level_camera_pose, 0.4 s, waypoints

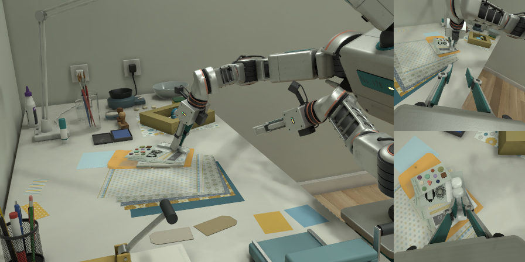R -100 567 1595, -42 86 28, 56 0 83, 14. L 173 464 1402, -64 41 66, 72 1 69, 40. Camera 605, -2 31 95, 100 6 0
R475642649458586528556500583014 L543616601436541566572501569040

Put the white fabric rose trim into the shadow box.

R475641649458586528555500584007
